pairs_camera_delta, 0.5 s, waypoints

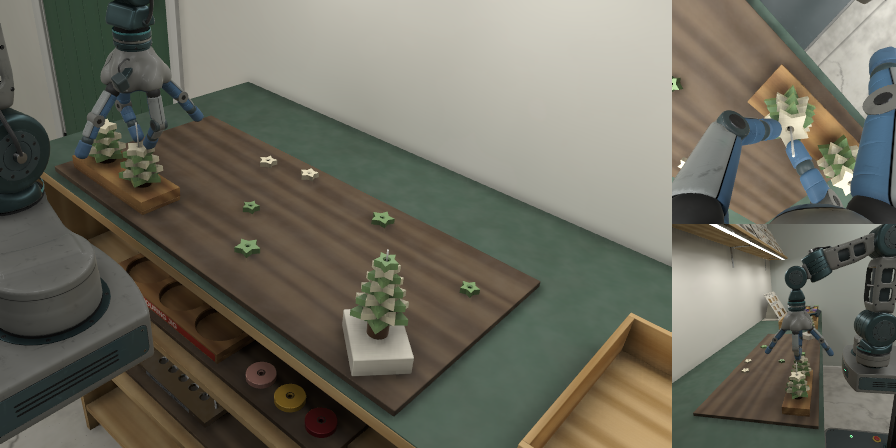R -335 -152 1132, -6 84 54, -73 -41 55, 15, tips 0 -17 157, 113 0 147, 0 17 157, -115 0 146. Base. Camera 639, 6 -84 -54

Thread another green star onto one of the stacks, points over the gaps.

position x=+24 y=-39 z=-44 rotation rx=+0.0 ry=+1.9 rz=+1.1 grip=+7 thumb thumb_x=+0 thumb_y=-3 thumb_z=+1 index index_x=+12 index_y=+0 index_z=-9 middle middle_x=+0 middle_y=+3 middle_z=+0 ring ring_x=-9 ring_y=+0 ring_z=-8 | base forward=+0 left=+0 turn_left=+0.0
